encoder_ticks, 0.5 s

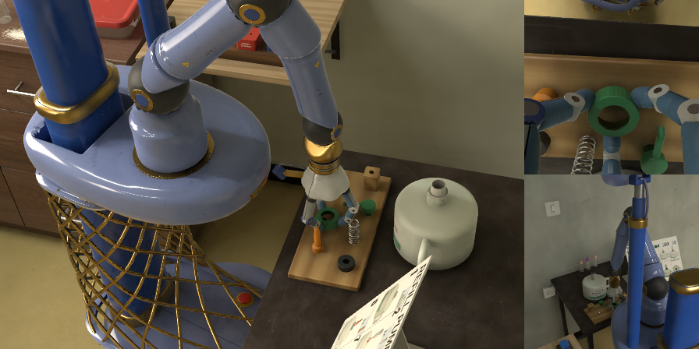R joints -2 37 18 138 -62 13 1, 344 96 38, 0 0 -100, 23 97 0, 39, tips 0 -25 146, 25 14 146, -24 14 146. Torso joints 504. Base. Camera 932 -885 1328, -42 56 -71, 85 53 -9
2029,2472,2257,3616,1346,2194,2054,39,0,-25,146,25,14,146,-24,14,146,504,0,0,2048

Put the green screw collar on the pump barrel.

2105,2346,2345,3653,1343,2196,1933,24,0,-8,138,2,1,134,-1,1,134,504,0,0,2048
